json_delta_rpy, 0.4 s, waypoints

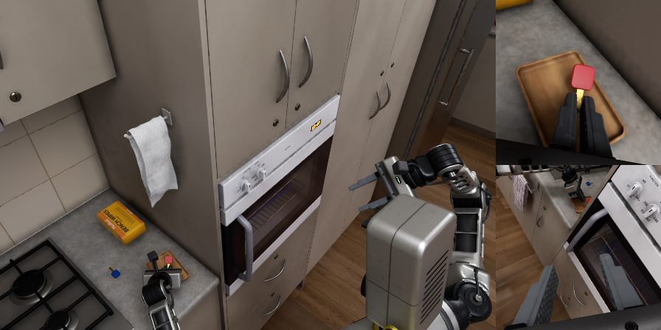R 324 -86 450, 36 67 -65, 86 2 51, 46. L 586 387 48, 72 -26 -64, -34 -94 0, 6. Camera -146 426 1135, 68 -30 -67, -40 -92 0

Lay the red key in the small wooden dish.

{"right": {"position": {"x": 0.1, "y": -0.1, "z": 0.0}, "rotation": {"roll": 0.1, "pitch": 0.0, "yaw": -0.1}}, "left": {"position": {"x": 3.2, "y": -2.3, "z": -23.4}, "rotation": {"roll": 0.1, "pitch": -0.1, "yaw": -0.2}, "grip": 0.00}}
